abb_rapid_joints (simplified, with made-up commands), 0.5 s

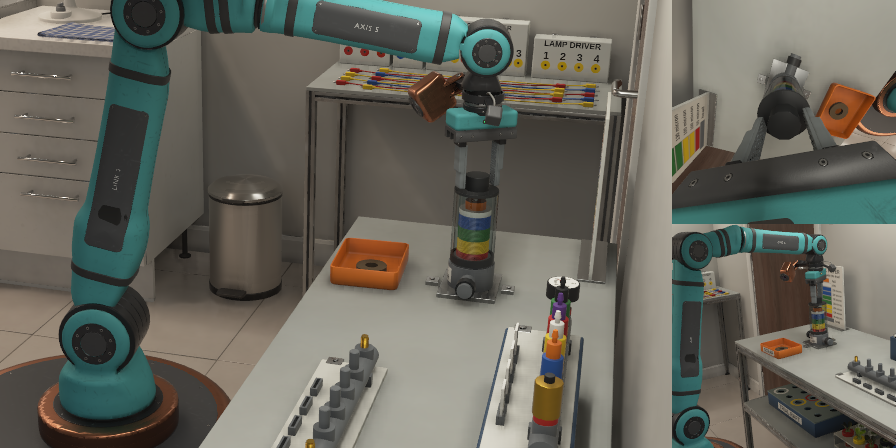R joints -18 6 93 0 81 -114, 687 202 199, 0 1 -100, -75 -66 -1, 52. Camera 1161 -1556 767, -36 87 -34, 92 39 2
MoveAbsJ [-17.8,5.8,93.2,0.3,80.5,-113.5], v10, fine, tool0;
g_MoveTo 52.0;

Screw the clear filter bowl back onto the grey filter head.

MoveAbsJ [-17.8,5.9,93.1,0.1,80.7,-119.4], v10, fine, tool0;
g_MoveTo 12.0;
